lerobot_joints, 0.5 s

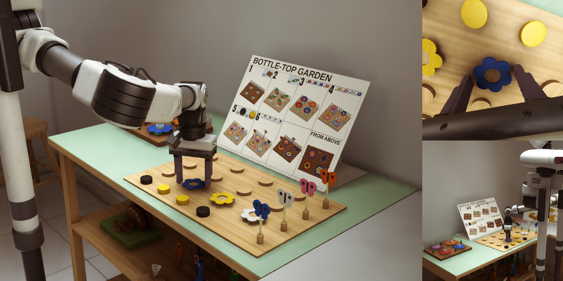R joints 99 81 -111 121 -110 77 7, 544 -232 28, 0 -1 -100, -34 94 -1, 65. Torso joints 683. Base. Camera -360 -993 601, 73 57 -37, 61 -79 0
{"j1.pos": 98.9, "j2.pos": 81.1, "j3.pos": -111.4, "j4.pos": 121.3, "j5.pos": -109.8, "j6.pos": 77.0, "j7.pos": 6.7, "grip.pos": 59, "t1.pos": 682.9, "forward.pos": 0.0, "left.pos": 0.0, "turn_left.pos": 0.0}

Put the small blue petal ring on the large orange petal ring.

{"j1.pos": 98.8, "j2.pos": 80.9, "j3.pos": -111.8, "j4.pos": 121.1, "j5.pos": -110.1, "j6.pos": 76.8, "j7.pos": 6.6, "grip.pos": 42, "t1.pos": 682.9, "forward.pos": -0.1, "left.pos": -0.1, "turn_left.pos": 0.0}
